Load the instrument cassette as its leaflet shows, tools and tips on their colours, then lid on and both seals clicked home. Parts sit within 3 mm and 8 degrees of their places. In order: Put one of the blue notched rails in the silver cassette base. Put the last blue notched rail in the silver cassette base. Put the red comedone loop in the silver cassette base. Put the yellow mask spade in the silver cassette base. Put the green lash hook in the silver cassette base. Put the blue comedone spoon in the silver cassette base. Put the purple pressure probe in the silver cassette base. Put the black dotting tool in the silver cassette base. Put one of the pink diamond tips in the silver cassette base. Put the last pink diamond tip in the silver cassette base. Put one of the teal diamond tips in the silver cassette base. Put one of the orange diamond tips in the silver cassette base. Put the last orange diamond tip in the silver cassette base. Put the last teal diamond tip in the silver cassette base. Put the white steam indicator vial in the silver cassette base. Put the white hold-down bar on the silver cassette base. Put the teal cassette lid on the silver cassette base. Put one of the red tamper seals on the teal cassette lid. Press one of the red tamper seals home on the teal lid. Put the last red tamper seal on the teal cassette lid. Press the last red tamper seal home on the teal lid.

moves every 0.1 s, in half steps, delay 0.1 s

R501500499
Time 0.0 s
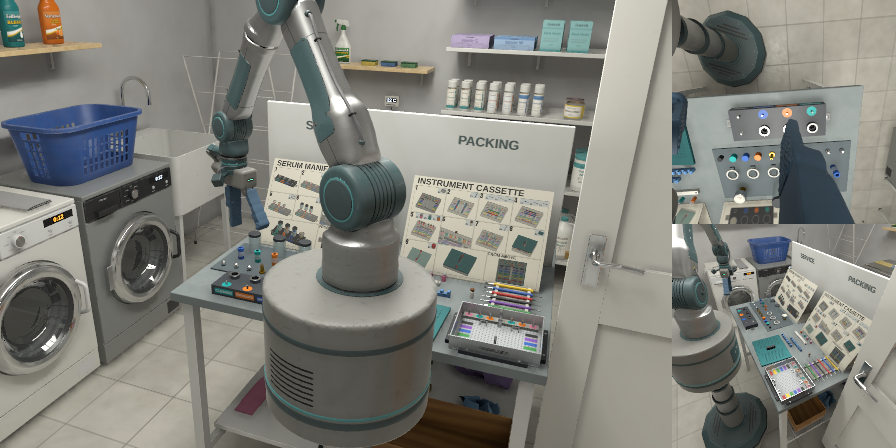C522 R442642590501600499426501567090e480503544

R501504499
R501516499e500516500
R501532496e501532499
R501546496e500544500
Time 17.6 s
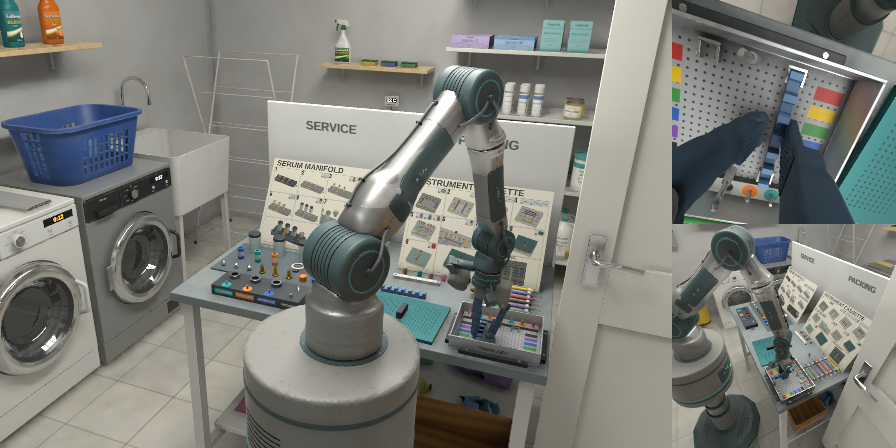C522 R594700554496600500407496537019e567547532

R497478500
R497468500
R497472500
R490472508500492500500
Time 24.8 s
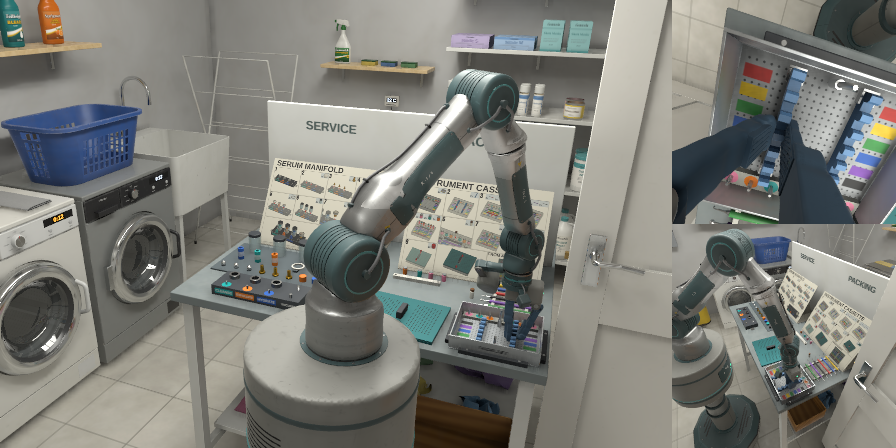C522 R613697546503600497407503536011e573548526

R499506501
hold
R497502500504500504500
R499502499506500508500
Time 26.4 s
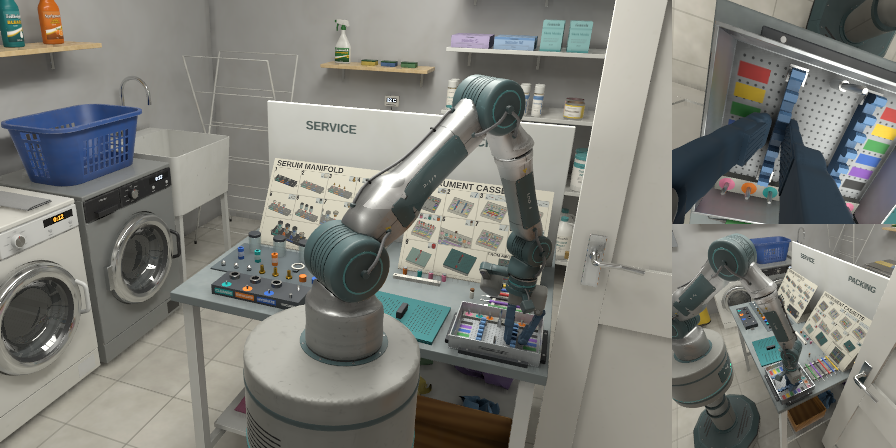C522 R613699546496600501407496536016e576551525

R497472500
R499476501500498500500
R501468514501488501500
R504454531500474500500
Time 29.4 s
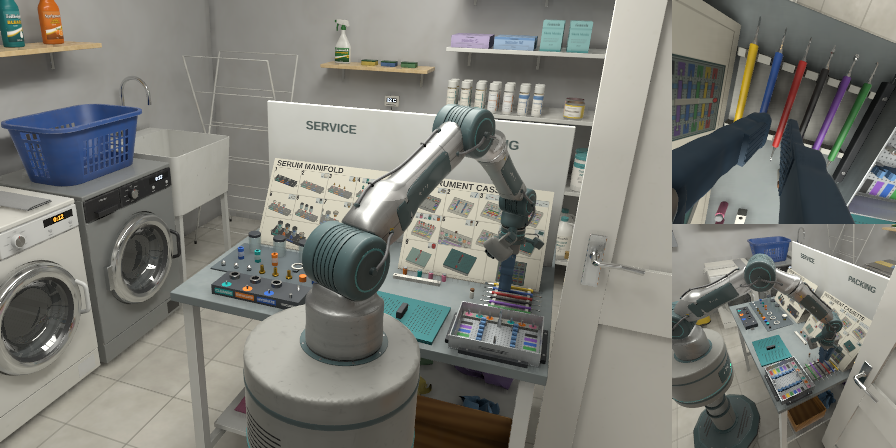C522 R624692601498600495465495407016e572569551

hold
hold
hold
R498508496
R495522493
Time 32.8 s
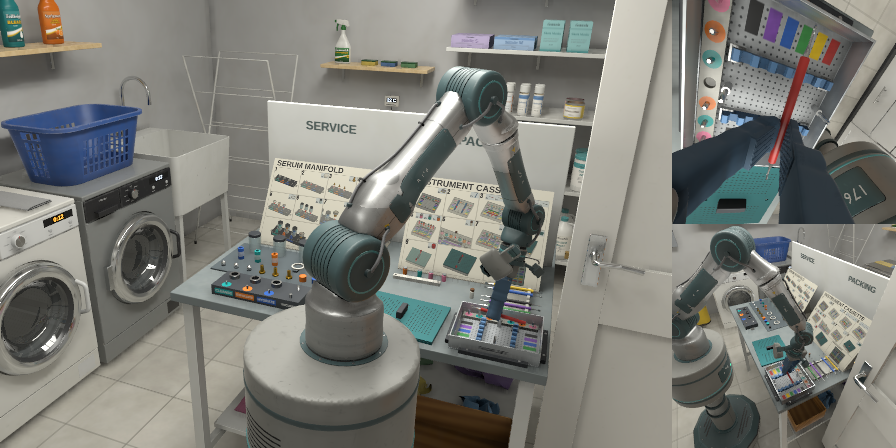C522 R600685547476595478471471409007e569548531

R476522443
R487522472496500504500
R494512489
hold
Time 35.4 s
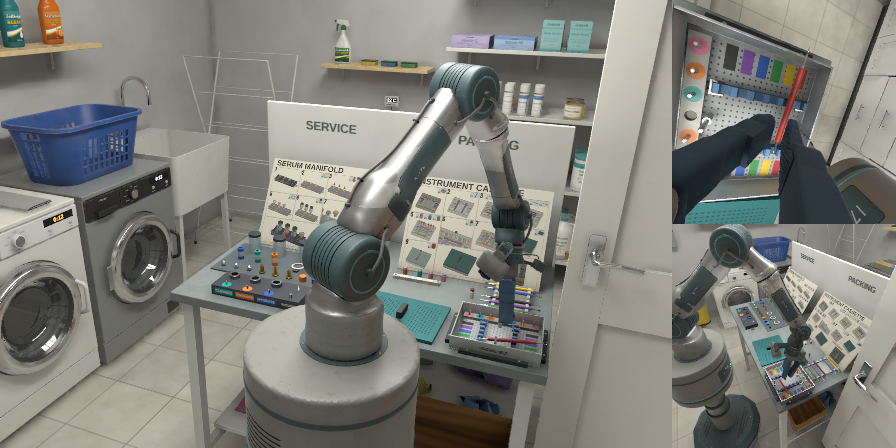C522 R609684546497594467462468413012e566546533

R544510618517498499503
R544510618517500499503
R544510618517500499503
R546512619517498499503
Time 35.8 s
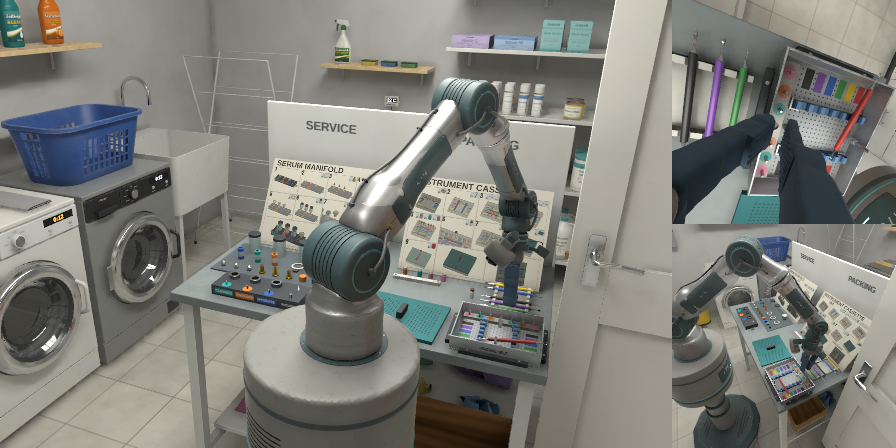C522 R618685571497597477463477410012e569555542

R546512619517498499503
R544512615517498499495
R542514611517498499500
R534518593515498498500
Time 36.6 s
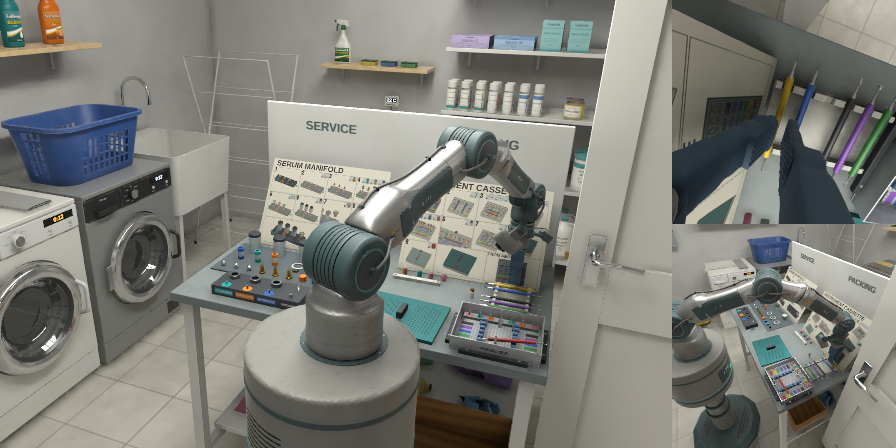C522 R634692611497600494465493407009e575582556

hold
hold
R495482490
R490464478
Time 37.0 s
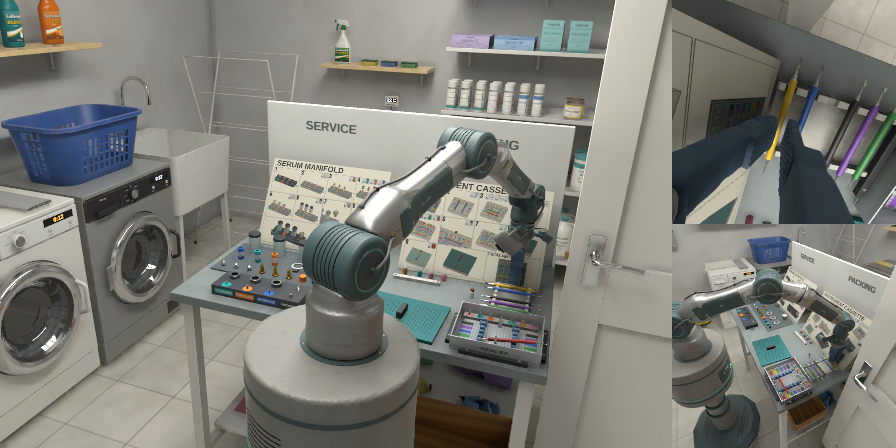C522 R634692611498600495465494407009e575582556

R479460446500500497500
R466470415498500496500
R458482397497500494500
R455492392497500494500
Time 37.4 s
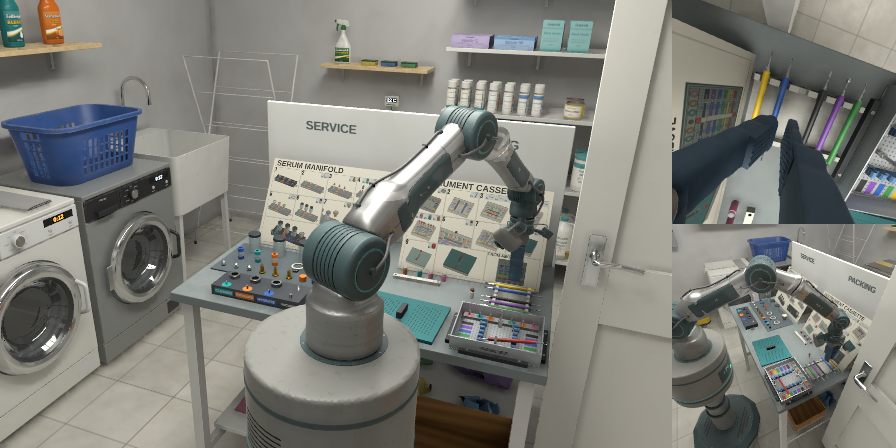C522 R630685601500600495465495407009e572567550

R455500389497500494500
R453500388497500494500
R453502390494500495500
R455500389494502495500
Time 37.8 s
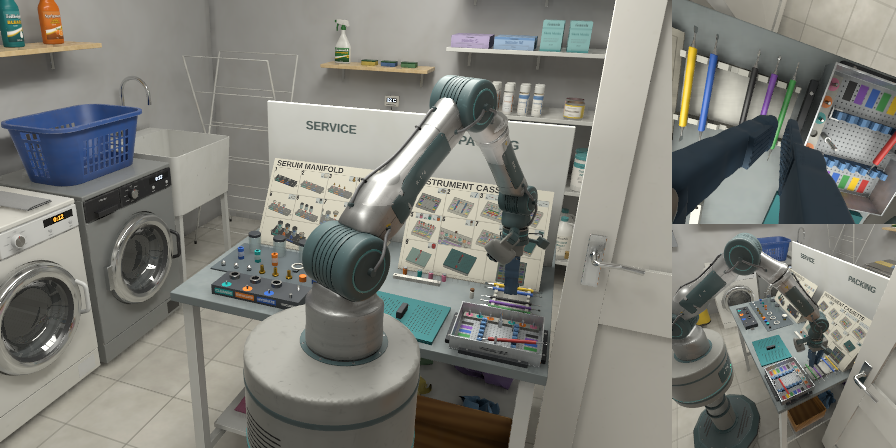C522 R620684578505600494465496406009e567551539

R455502389496502496500
R455502389497500494500
R457508396496500496500
R460514407496500496500
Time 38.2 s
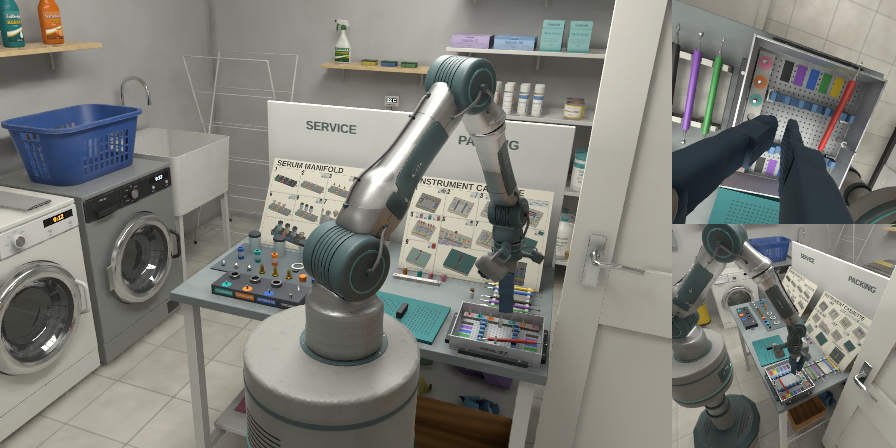C522 R611684554509599491464495407009e562541529

R473524435
R484528464
R492520485
R496506496499500499500
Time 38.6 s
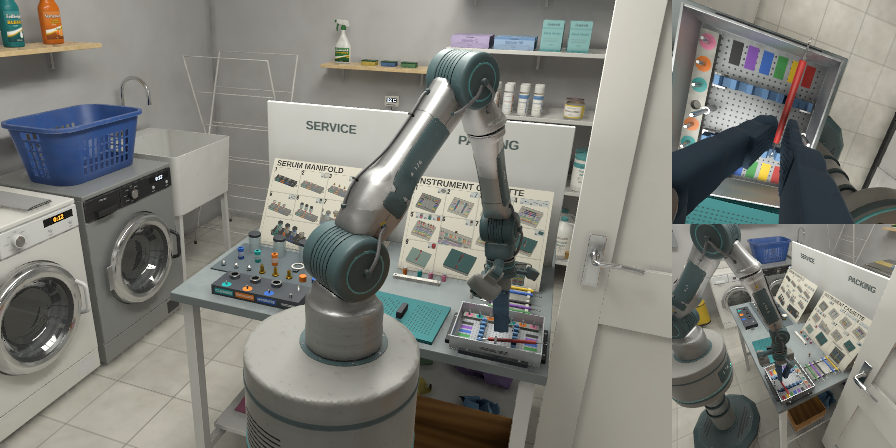C522 R604688540511599490464494407009e563539524

hold
hold
R503516497499502499500
R506530497
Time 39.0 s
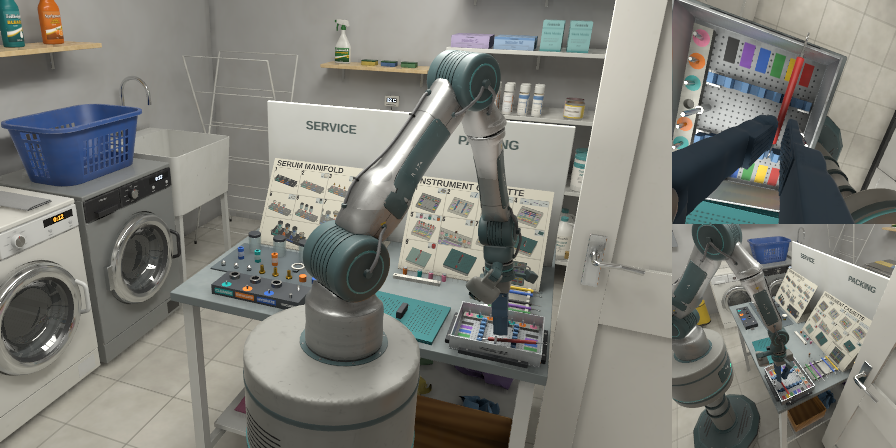C522 R604689540511599489464494407009e563539524

R506534497
R504528496
R503522497500500500500
R501516499
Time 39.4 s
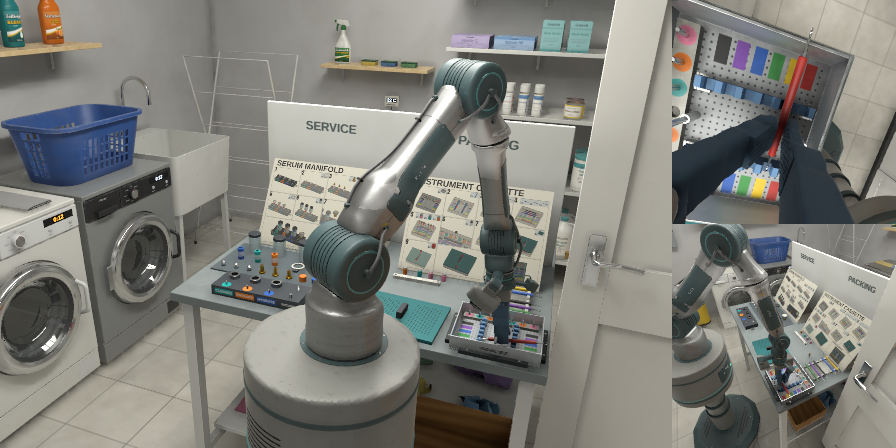C522 R605695539512599489463494407009e567544527

hold
R499504499
hold
hold
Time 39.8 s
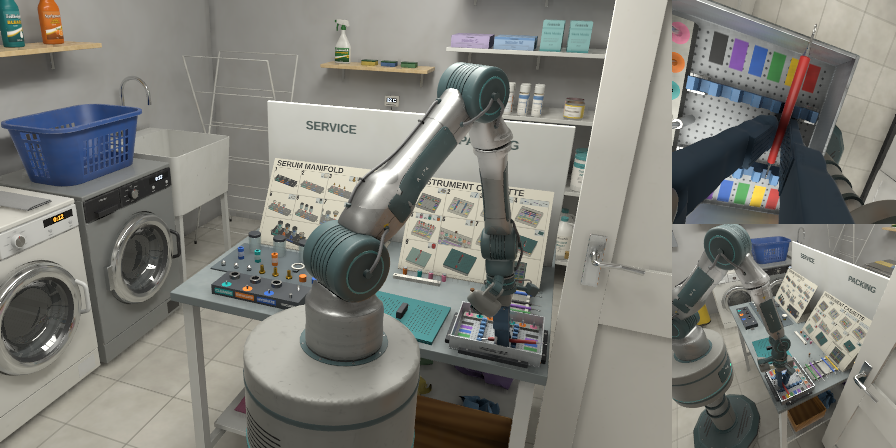C522 R606697539511599489463493407009e569545528

hold
R499500499500500500503
R499500499500500500503
R499500499500500500503
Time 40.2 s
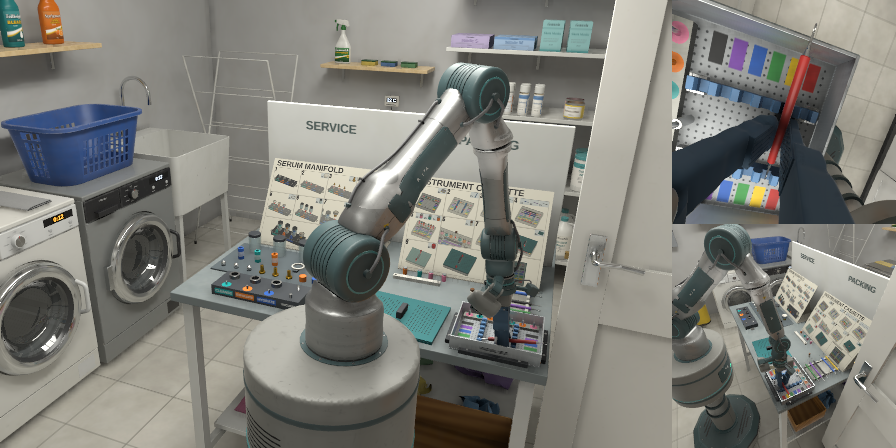C522 R606698539511599488463493407012e569545528

R499500499500500500495
hold
hold
R497500500
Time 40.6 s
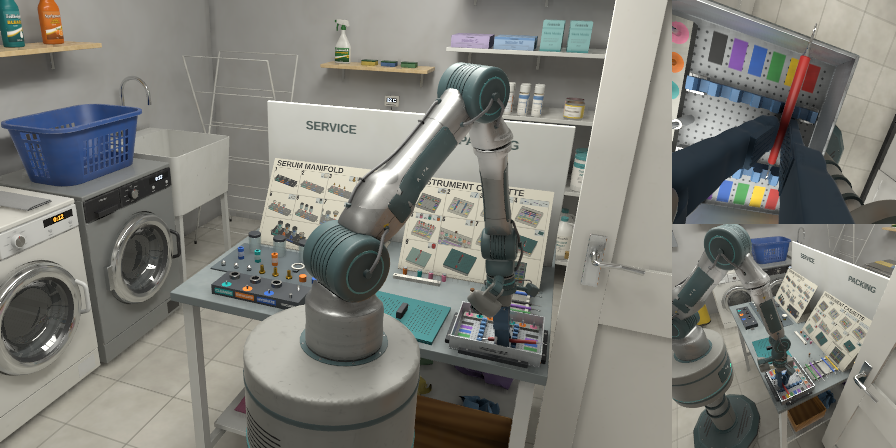C522 R606697539511599488464493407008e569545528

R497494500500500500497
R496486502
R496484502
R496482499
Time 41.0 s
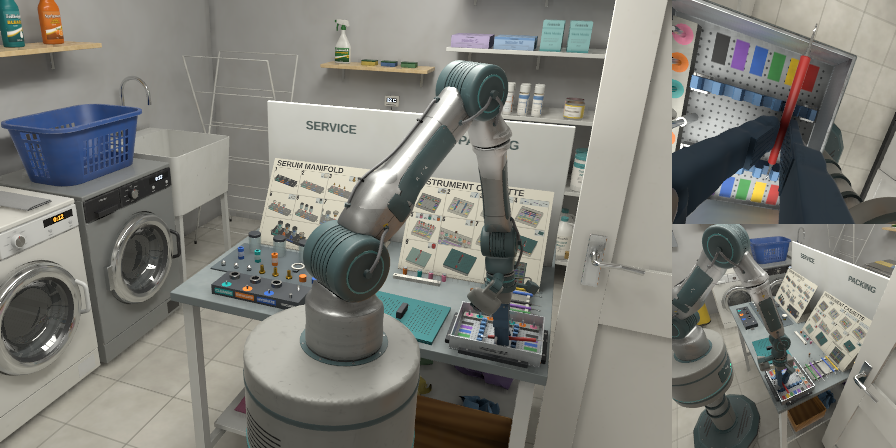C522 R605695539511599488464493407007e568544527

R493462496496500507500
R484440494492500517500
R464450492486500539500
R447476490480500558500
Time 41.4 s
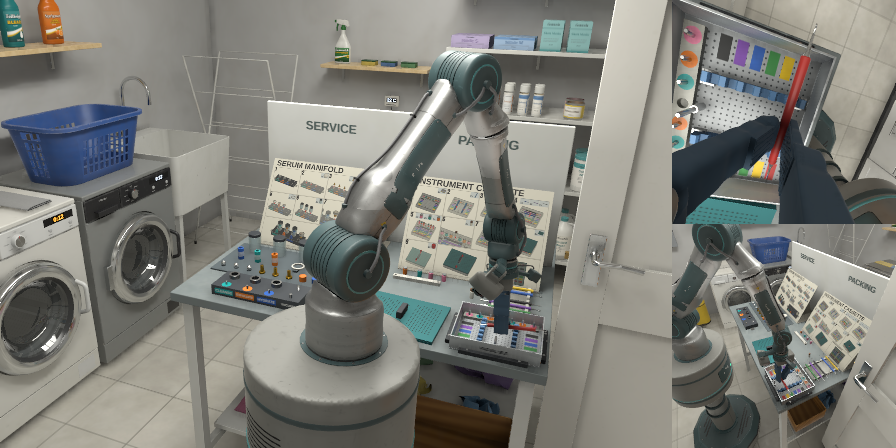C522 R603686538502599485464486408007e563539524

R452502494481498553500
R466516496488498535500
R481514497495500517500
hold
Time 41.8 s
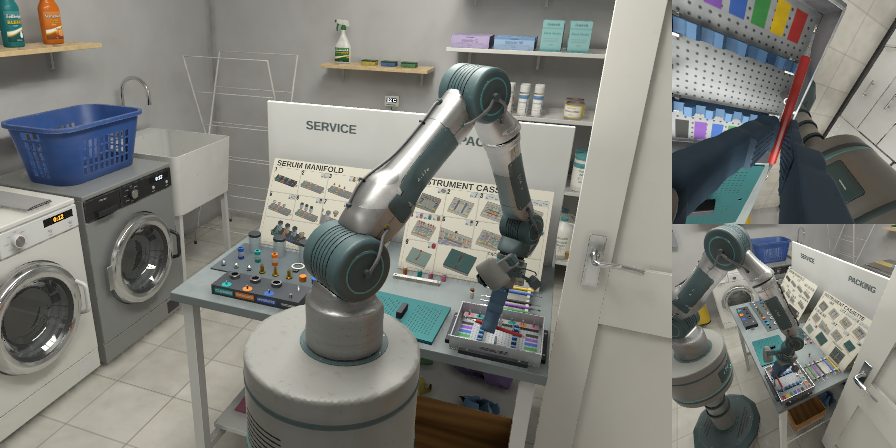C522 R594686537472592474473466410007e569545527

hold
hold
R500518497499502501500
R500532497
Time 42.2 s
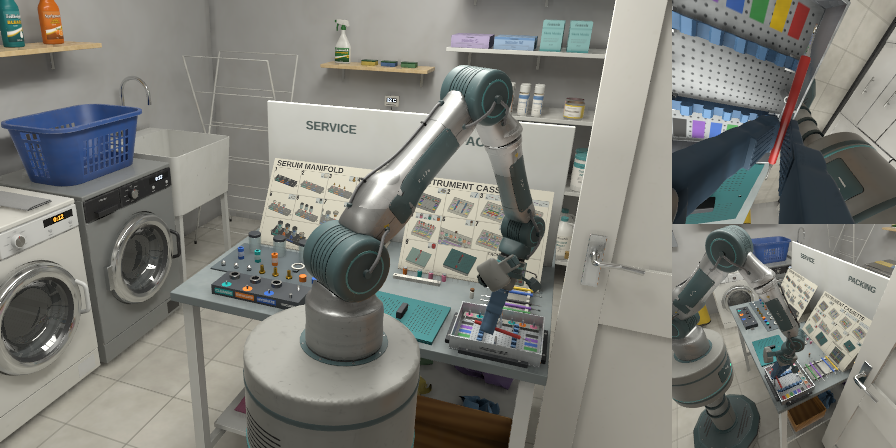C522 R594687537470592474473466410007e570547527

R501536499
R499530499
R499524499
R499518499
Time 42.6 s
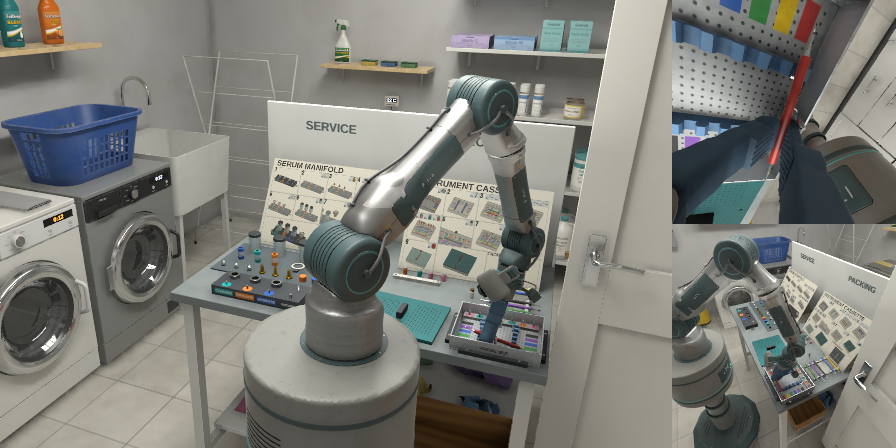C522 R594694537469592474472465410007e574551529

hold
hold
hold
R497502500500500500505
hold
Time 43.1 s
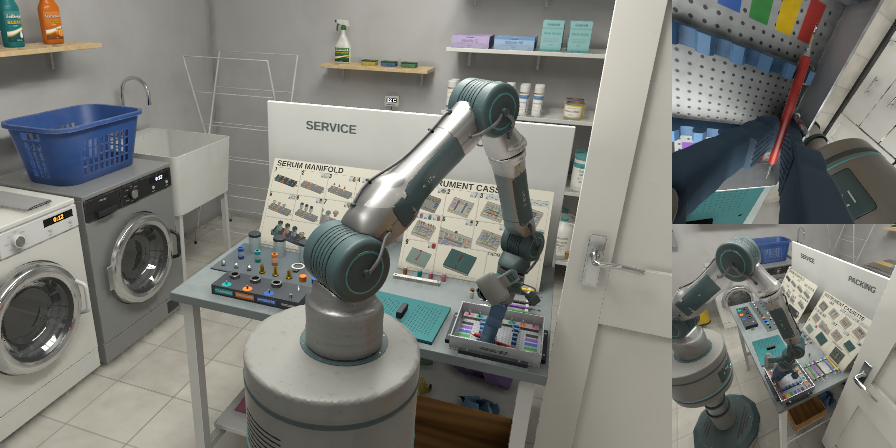C522 R594695537470592474472465410007e575553530

R499492499
R499478499
R497466497
R497462497500500500497
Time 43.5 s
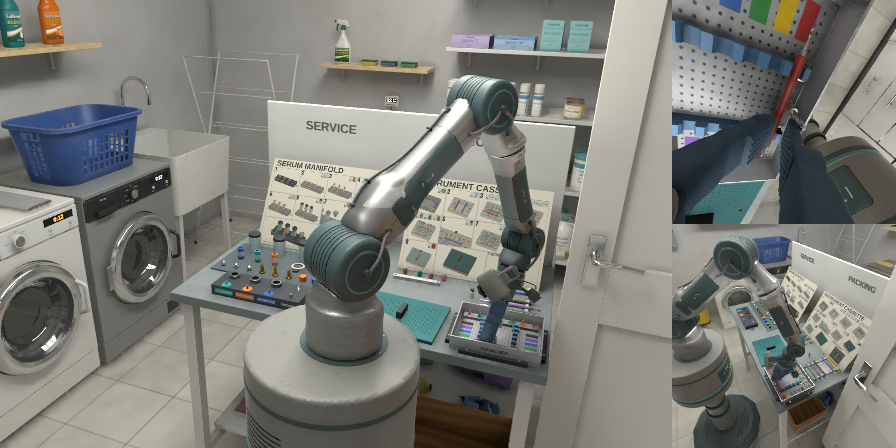C522 R594692537470592474472465410012e574551529

R506464514501500499500
R520468540504500496500
R535476569505502494500
R544488591508502491500
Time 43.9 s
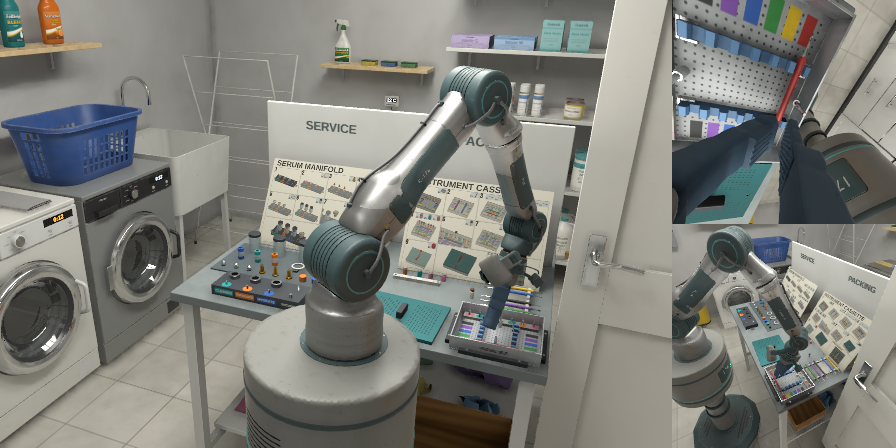C522 R597685543472593476472468410009e570547528

R552496604508500488500
R553500605509500487500
R555502606511500488500
R552502606511502488500
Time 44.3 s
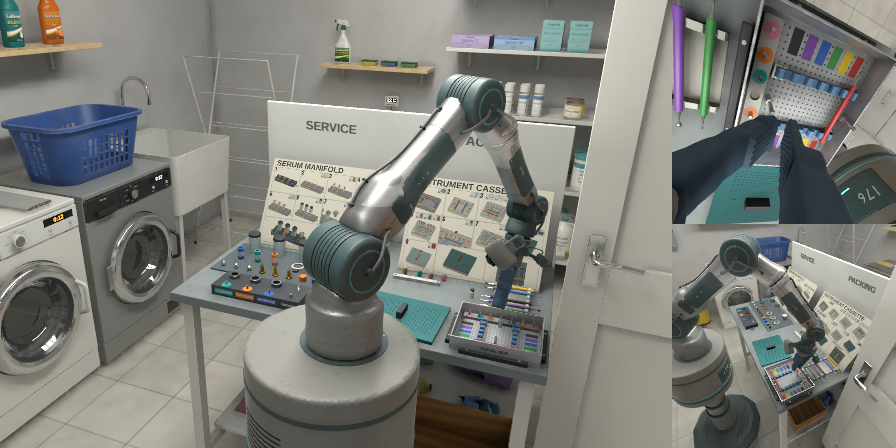C522 R609684564479596481469475408009e570552536

R552502606512502487500
R555502606511500485500
R555502606511500485500
R555504606511500485500
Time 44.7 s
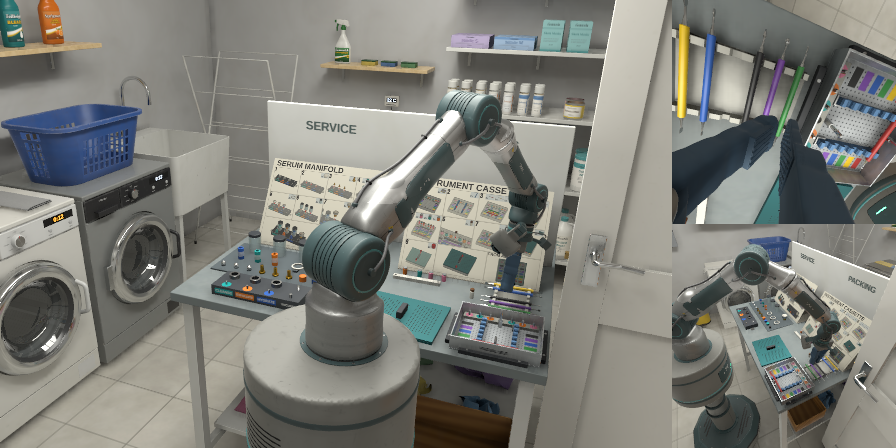C522 R621684587488598487466483407009e572561544

R552510601512500487500
R549522595511500488500
R538534572508500491500
R520540540505500494500
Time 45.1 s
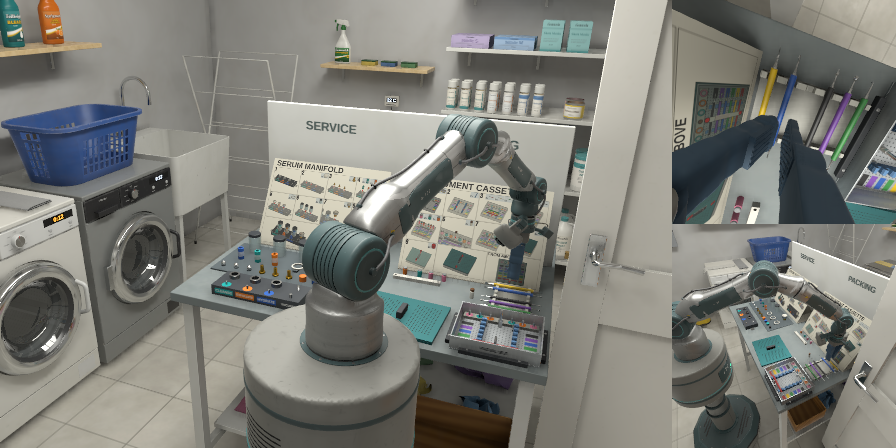C522 R632687608496600493465492407009e574575553

R509532514
R503516503
hold
hold
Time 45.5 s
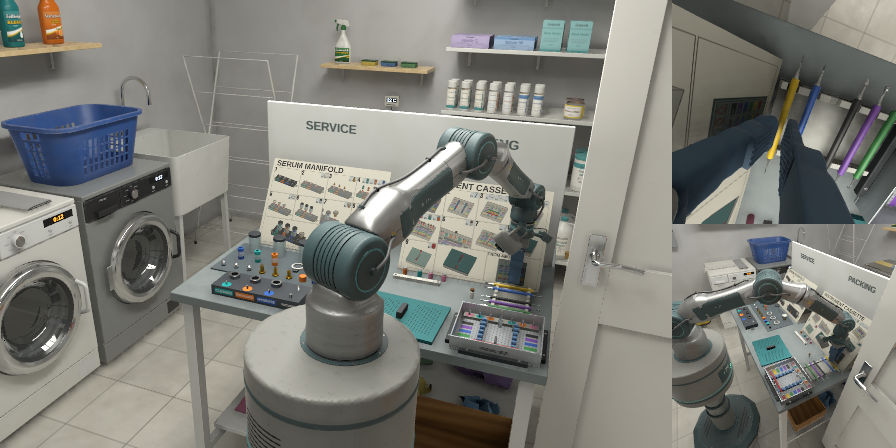C522 R634692612497600495465494406009e575583556

R500514494501502499500
R502528491
R501534493
R500528494501500499500
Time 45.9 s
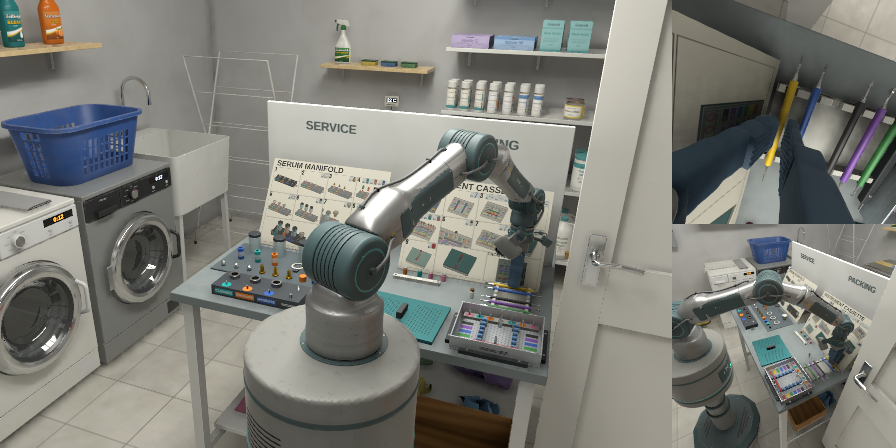C522 R634696611498600495464495407009e576583556

R499522499
R499516499
R499510499
hold
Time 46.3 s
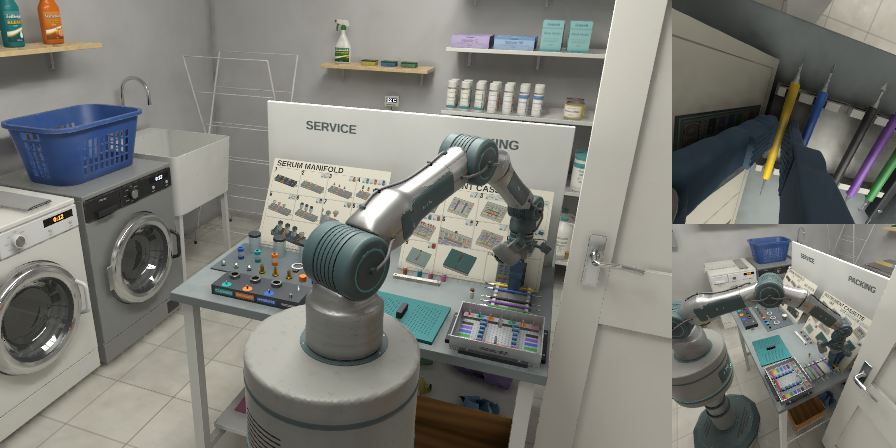C522 R634700611498600496464495407009e577586556

hold
R499502499500500500503
R499502499500500500503
R499502499500500500497
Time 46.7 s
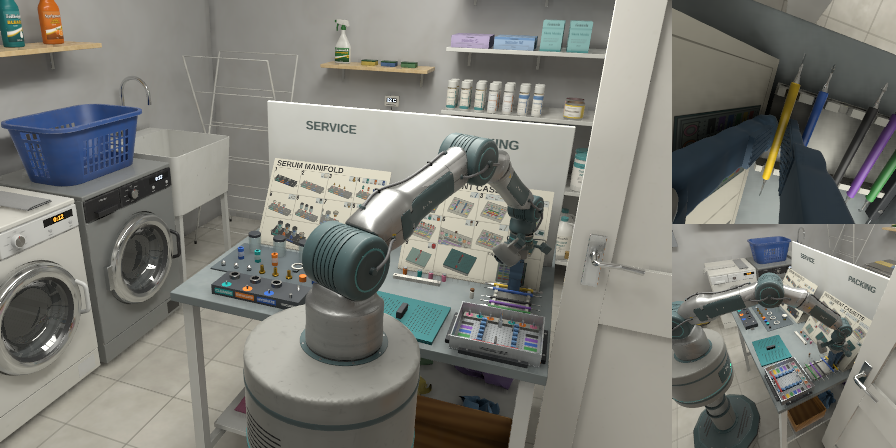C522 R634700611498600496464496407012e577586556

hold
hold
hold
hold
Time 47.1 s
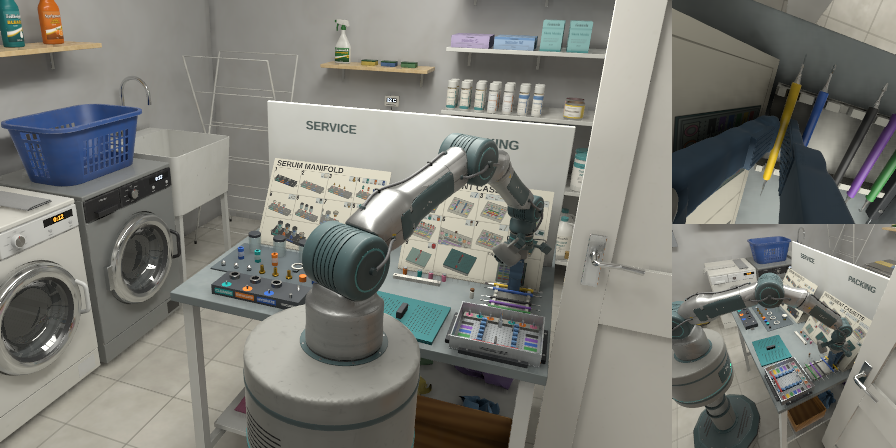C522 R634700611498600496464495407007e577586556

hold
R499498499
R499490499
R499482499
R499478499
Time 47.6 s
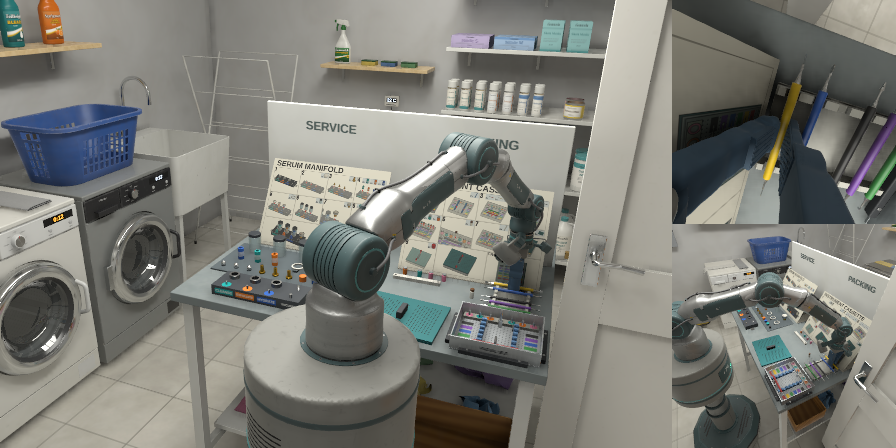C522 R634699611498600496464495407007e577586556

R497466494500504500500
R495446490500512500500
R489436476501532499500
R479448457504558498500
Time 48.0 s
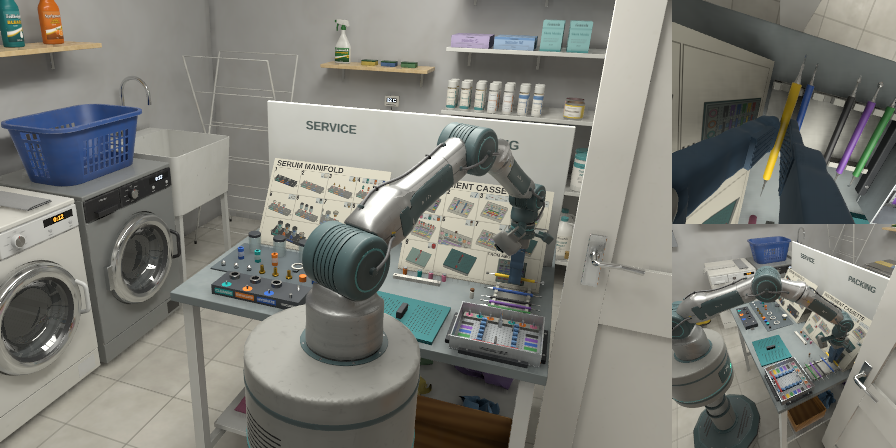C522 R633690610498600496458496409007e575580555

R474468442506574497500
R473486438504580496500
R471498439503582497500
R473500440503582497500
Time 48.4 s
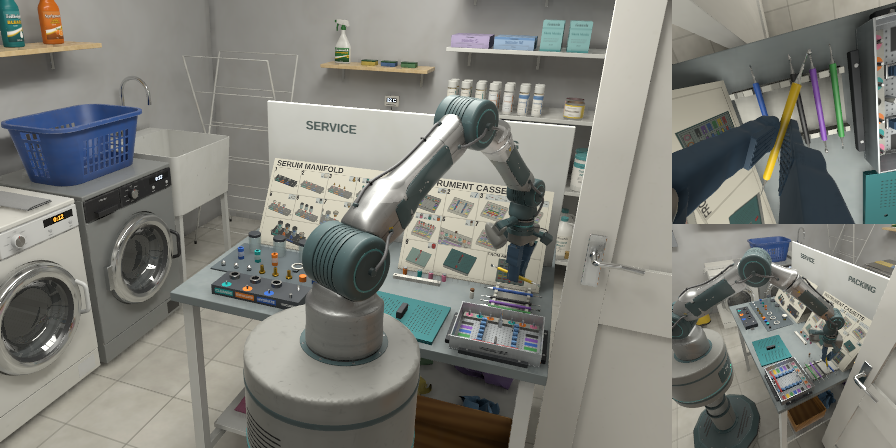C522 R628684598501600500417501444007e571564547

R473500440503582494500
R471500439503582494500
R473500438500580494500
R473500438498580496500
